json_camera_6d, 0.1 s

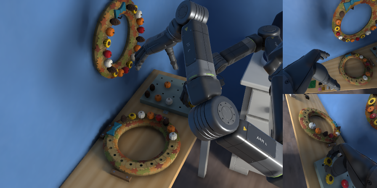R 231 41 1533, 5 75 66, -98 17 -12, 26, tips 15 26 124, 24 67 125, 6 67 125, -10 40 64, -21 39 57. L 53 -96 1098, 5 75 66, 97 12 -21, 96, tips 15 12 123, 21 -106 124, 4 -106 125, -13 -107 122, -28 -104 102. Base. Camera 1139, -5 -75 -66
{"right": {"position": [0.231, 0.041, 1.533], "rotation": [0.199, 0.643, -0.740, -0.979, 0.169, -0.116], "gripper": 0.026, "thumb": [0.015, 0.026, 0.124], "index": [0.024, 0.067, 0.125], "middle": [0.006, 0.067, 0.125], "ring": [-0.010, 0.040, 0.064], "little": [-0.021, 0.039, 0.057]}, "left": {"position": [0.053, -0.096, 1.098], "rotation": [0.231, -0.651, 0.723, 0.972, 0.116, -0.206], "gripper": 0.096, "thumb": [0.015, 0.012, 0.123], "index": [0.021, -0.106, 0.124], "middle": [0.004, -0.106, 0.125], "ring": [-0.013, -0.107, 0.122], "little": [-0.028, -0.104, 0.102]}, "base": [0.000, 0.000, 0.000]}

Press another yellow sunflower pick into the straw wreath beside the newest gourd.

{"right": {"position": [0.214, 0.045, 1.494], "rotation": [0.173, 0.646, -0.743, -0.984, 0.153, -0.096], "gripper": 0.011, "thumb": [0.017, 0.044, 0.119], "index": [0.023, 0.057, 0.122], "middle": [0.006, 0.057, 0.122], "ring": [-0.010, 0.040, 0.061], "little": [-0.020, 0.040, 0.055]}, "left": {"position": [0.053, -0.096, 1.098], "rotation": [0.231, -0.652, 0.722, 0.972, 0.116, -0.206], "gripper": 0.096, "thumb": [0.015, 0.012, 0.123], "index": [0.021, -0.106, 0.124], "middle": [0.004, -0.106, 0.125], "ring": [-0.013, -0.107, 0.122], "little": [-0.028, -0.104, 0.102]}, "base": [0.000, 0.000, 0.000]}
